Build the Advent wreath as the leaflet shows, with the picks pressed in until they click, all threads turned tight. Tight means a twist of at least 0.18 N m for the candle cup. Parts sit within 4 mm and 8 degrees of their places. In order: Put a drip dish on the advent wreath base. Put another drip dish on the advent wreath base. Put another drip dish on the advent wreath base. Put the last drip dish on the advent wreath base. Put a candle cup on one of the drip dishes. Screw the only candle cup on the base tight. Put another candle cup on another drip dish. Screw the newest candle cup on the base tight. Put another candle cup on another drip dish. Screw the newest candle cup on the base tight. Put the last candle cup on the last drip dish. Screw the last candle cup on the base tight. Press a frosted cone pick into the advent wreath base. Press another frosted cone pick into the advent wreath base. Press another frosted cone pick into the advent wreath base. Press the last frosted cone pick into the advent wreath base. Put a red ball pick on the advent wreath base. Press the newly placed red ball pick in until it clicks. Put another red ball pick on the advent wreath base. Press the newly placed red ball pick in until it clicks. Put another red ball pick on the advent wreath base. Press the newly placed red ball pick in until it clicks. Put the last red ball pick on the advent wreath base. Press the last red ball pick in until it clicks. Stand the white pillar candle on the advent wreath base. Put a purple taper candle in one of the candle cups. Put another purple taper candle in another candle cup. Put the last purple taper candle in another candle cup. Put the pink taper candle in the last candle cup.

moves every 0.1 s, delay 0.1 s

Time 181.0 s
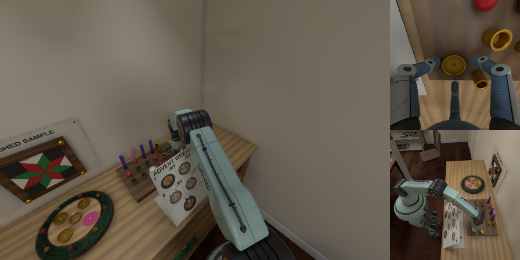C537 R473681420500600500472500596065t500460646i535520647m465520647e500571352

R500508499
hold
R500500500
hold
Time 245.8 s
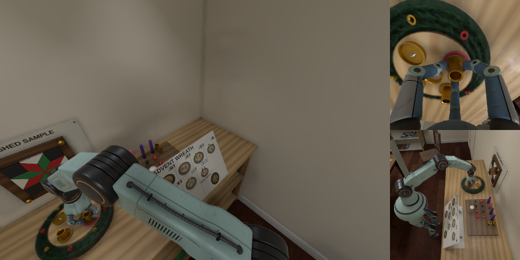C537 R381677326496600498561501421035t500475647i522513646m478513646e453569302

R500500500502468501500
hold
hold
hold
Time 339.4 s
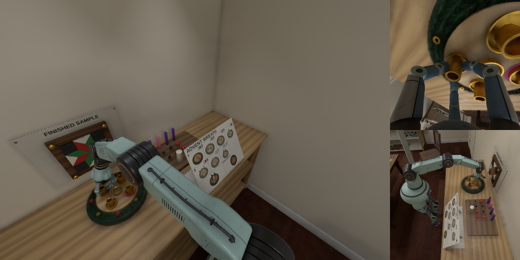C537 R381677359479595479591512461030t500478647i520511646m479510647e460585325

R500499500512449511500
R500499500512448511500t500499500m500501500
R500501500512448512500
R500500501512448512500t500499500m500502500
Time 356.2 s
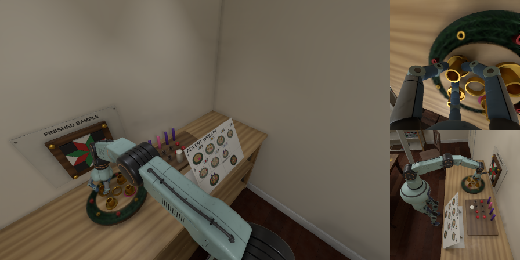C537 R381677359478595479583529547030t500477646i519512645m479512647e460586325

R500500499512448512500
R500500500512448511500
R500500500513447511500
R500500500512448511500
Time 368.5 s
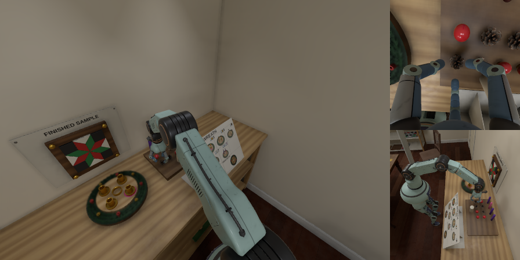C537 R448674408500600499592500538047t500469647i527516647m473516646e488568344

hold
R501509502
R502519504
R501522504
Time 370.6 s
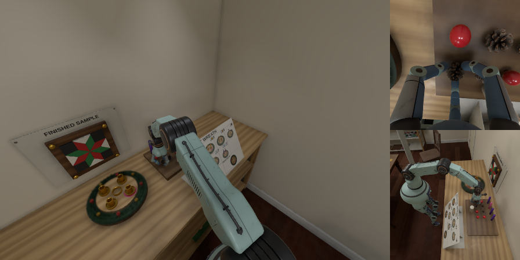C537 R449683410500600499592500538030t500478647i519511646m479512646e487575346

R498474497
R494465491500499500500
R485463480500497500500
R473467467500493500500
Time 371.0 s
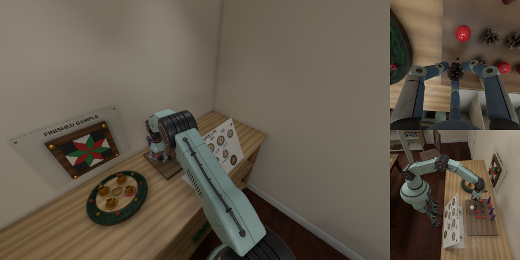C537 R447671407499600500592501539030t500478646i519511646m479513646e488567343

R465475457500489499500
R462484452500487499500
R462491452499487500500
R461494452499487500500
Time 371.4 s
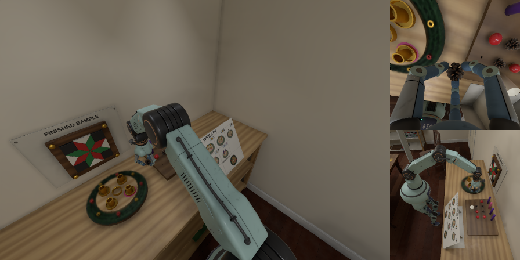C537 R432661388500600501584500553030t500478646i519511646m479513646e482556332

R460496451499487500500t500513495i486492494m515490493
R460497450500487500500
R461497451500487500500
R462496452499487501500t500512495m516490492
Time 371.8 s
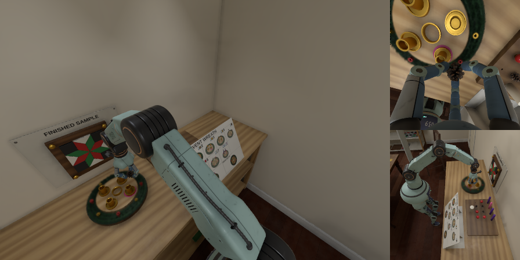C537 R415659367500600500572499569030t500478647i519511646m479513646e474552321

R461497452499487501500
R460497451500487500500
R462500453500487500500
R464505455499488500500
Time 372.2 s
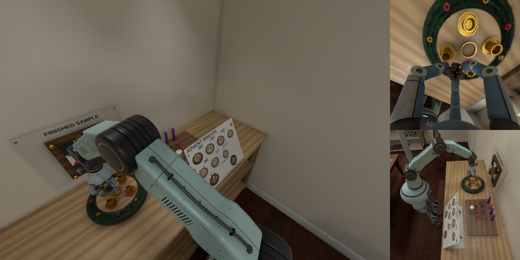C537 R398658346500600500557499582030t500478647i519511646m479513646e466553311

R471516463499491500500
R480528475500495501500
R489532487500498501500t500513494i485491492m516489491
R496528495
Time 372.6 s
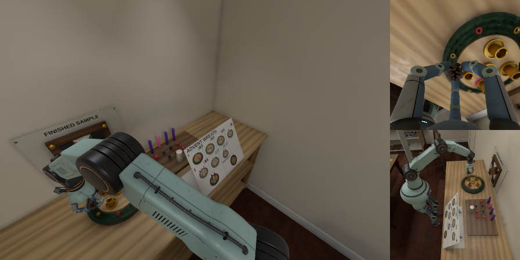C537 R387667332500600500547500588030t500478647i519511646m479513646e458560304

R500518500
R501508501
hold
R500500500
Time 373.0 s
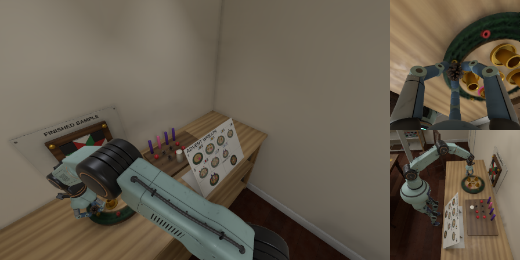C537 R387673331500600500547500588029t500478646i519511646m479512646e456565304

hold
R500501499
R501503499
R501504499
R501505499
R500504500
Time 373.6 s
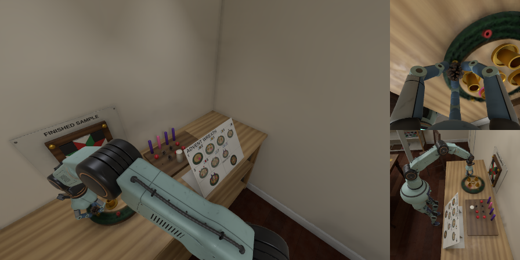C537 R387674331500600500547500588029t500478646i519511646m479512646e456565304

R500503500
R500502500
R500502500
hold
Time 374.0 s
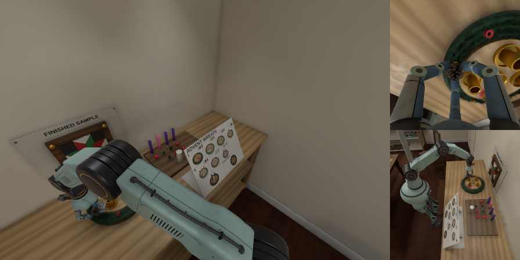C537 R387676331500600500547500588029t500478646i519511646m479512646e455566304

R500502500
hold
R500502500
R500503500
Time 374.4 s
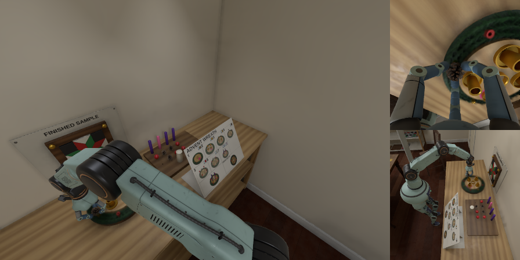C537 R387676331500600500547500588029t500478646i519511646m479512646e455566304

R500504500
R500505500
R500505500
R500506500
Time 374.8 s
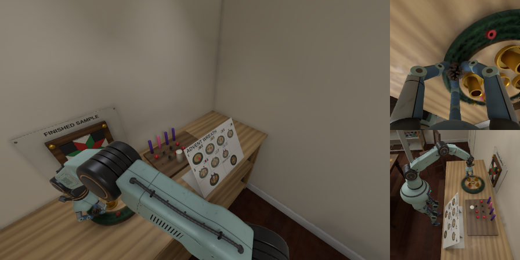C537 R387679331500600500547500588029t500478646i519511646m479512646e455568304

R500506500
R500508500t499515494i484491492m518488491
R500500500t499517493i482490491m520487490
hold
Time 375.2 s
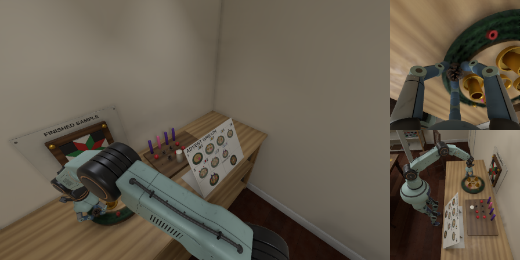C537 R387679331500600500547500588029t500478646i519511646m479512646e454568304

hold
Rt499516493m520487489
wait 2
Rt500509497i490494496m512492495
Rt500501500i499499500m501499500
Rt500498500i502501500m498501500
Rt500496500i503502500m497502500
Rt500492500i507504500m494504500
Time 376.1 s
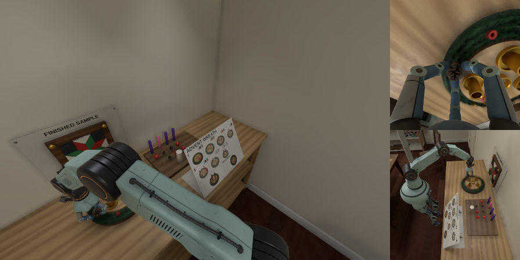C537 R387679331500600500547500588032t500477647i520512646m478513647e455568304

Rt500491500i508504500m493504500
Rt500494500i505503500m497502500
Rm499500500
R500495500
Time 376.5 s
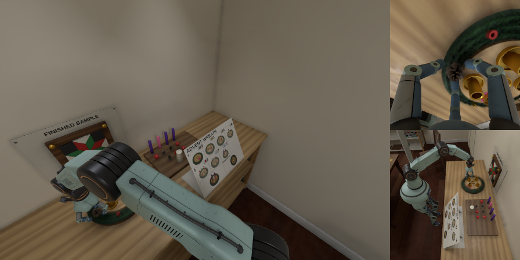C537 R387679331500600500547500588048t500468647i527516646m472517646e455568304

R500486500t500501500
R503476504
R508468510500501500500
R517468520500504500500
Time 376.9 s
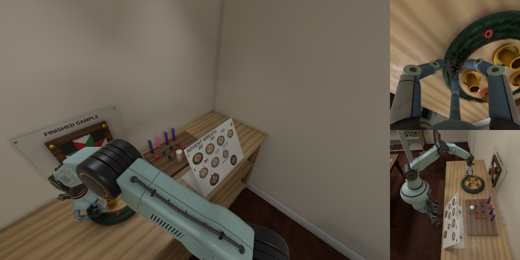C537 R387673331500600500547500588048t500468647i527516646m472516646e456564304

R527478532499508500500
R533489542499511500500
R536497546500513499500
R538501547500513499500
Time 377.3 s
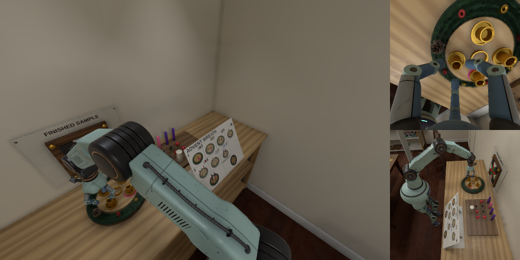C537 R399663346499600499558501581047t500469647i527516646m472516646e466555312

R540502548500513499500
R539502548501513500500
R539502548501514500500
R539502548500513500500
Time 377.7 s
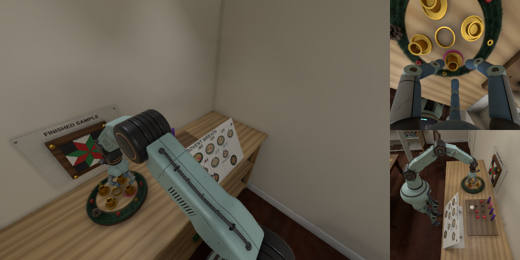C537 R414664365500600500572501570047t500469647i527516646m472516646e472554320

R538502547500513499500
R539502548500513499500
R538502547501513500500
R538503547501513500500
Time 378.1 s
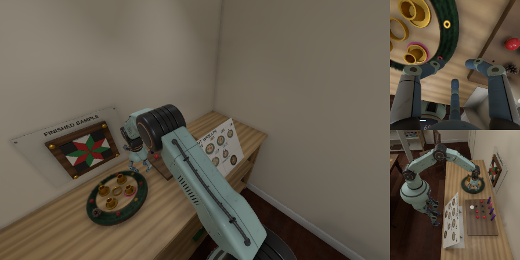C537 R433665388500600499586501552047t500469647i527516646m472516646e482557333

R539503547500513499500
R539504547500513499500
R536505544501511500500
R531507539501509500500
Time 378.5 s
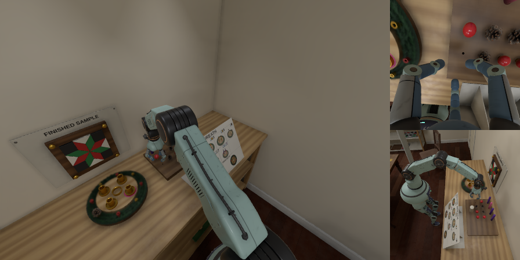C537 R450667409500600499594500534047t500469647i527516646m472516646e490565344

R523509529500505500500
R514512518500502500500
R506515508
R501514502
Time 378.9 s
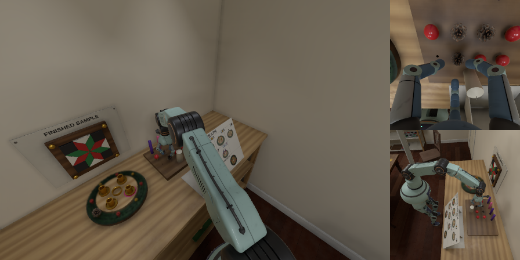C537 R458670419500600499596501528047t500469647i527516646m472516646e494572349

R500508500
R500502499501500500500
hold
hold
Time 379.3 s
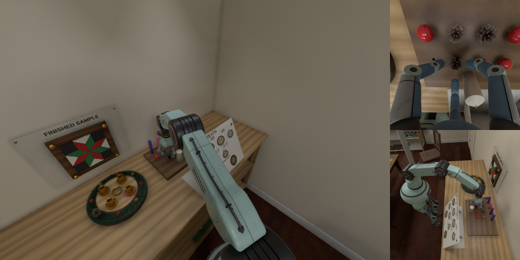C537 R459674420500600499596500528047t500469647i527516646m472516646e494574349

R501509501
R501519502
R501522502
R501518501
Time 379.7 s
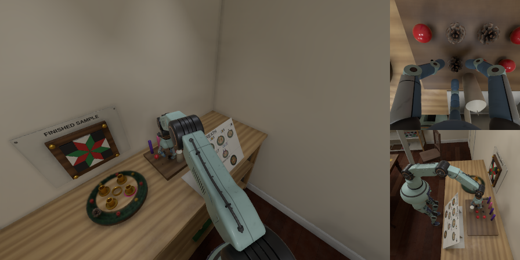C537 R459678420500600500596500528047t500469647i527516646m472516646e493576350

R501511500
hold
hold
Rt500506500i496498500m504498500
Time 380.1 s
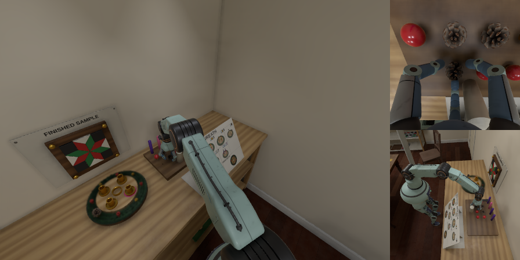C537 R459683420500600500596500528047t500469647i527516646m472516646e493579351

hold
Rt500506500i496498500m504498500
Rt500506500i496498500m504497500
Rt500506500i496498500m504497500
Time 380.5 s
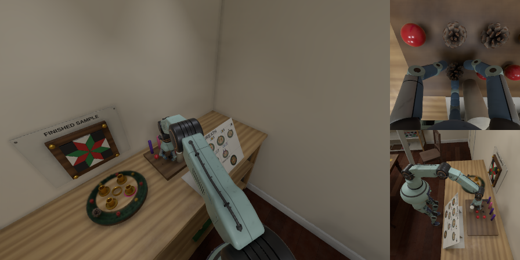C537 R459683420500600500596500528036t500475647i523514646m477514646e493579351

Rt500501499i496498500m504498500
Rt500500499i496497500m499500500
Ri499499500
Rt500509497i494496497m508495496
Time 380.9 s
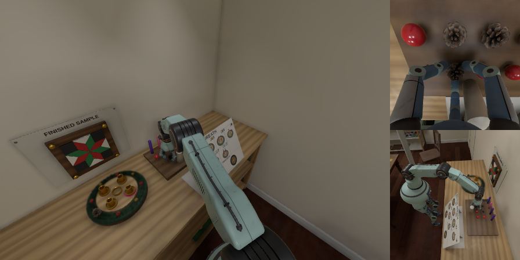C537 R459683420500600500596500528033t500476647i520512647m477513647e493579351

Rt500514495i488493494m516491493
R499499500t500514495i487492493m516491493
R500490500
R500479499m514490494
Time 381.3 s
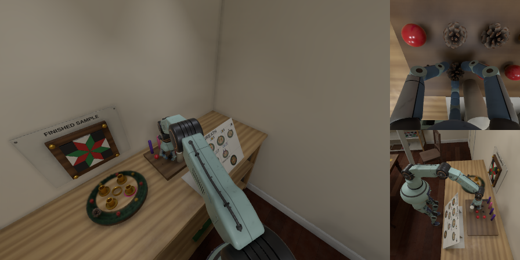C537 R459682420500600500596500528030t500478646i519511646m479513646e493579351

R497469492
R492464483
R484467467
R478475453
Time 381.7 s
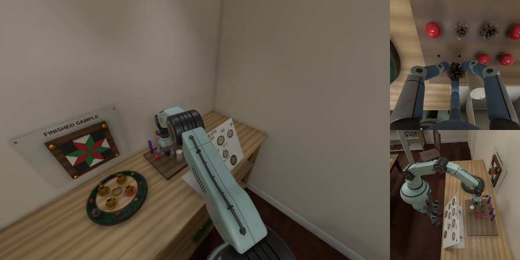C537 R456667413500600500596500528030t500478646i519511646m479513646e492564344

R475484446t500513495i487492494m515489493
R474491444t500515494i485491492m517488491
R473496443t500516493i483490491m519487490
R473499442t500517492i482490490m520487489
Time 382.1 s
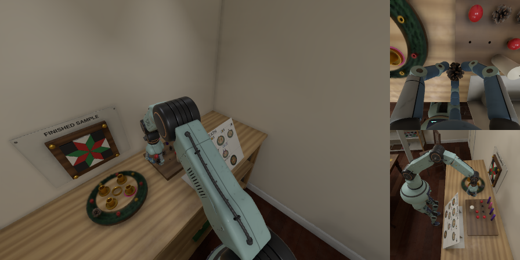C537 R445663388500600501596500528029t500479646i519511645m479512646e487549331

R474501443t500512495i488493494m514490493
R473502442499501500500
R473504443t500513495i487492494m516489492
R475508446
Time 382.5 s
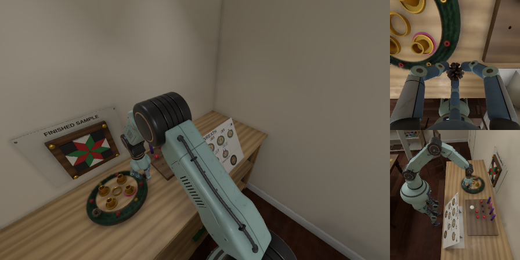C537 R433663364500600500596500527029t500478647i518511645m478512646e482543319

R479513455t500512495i489493494m515490493
R485517469
R493520484m514490493
R498519495
